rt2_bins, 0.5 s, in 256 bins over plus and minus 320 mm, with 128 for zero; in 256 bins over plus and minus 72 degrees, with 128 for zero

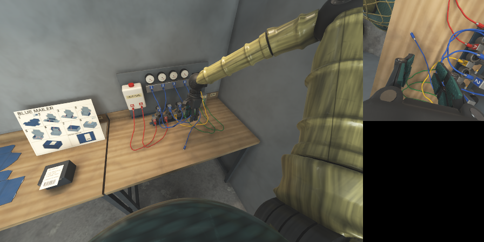R 698 -263 215, -1 8 -100, 99 15 0, 54. Base. Head -17 44. Camera 129 -25 759, 69 -21 -69, -29 -96 0

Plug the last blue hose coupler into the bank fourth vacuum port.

0 105 147 83 128 128 195 133 128 128 128 128 128
